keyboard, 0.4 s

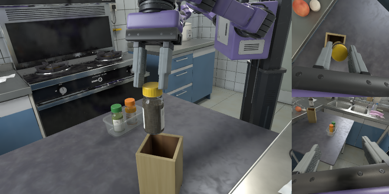R 122 69 1105, -52 27 -81, -84 -31 44, 94. L 2 119 341, -13 94 -33, -93 0 37, 38. Camera 1138, -3 40 92, 100 7 0

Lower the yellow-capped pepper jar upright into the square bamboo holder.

L> d2 f12 s2 x10
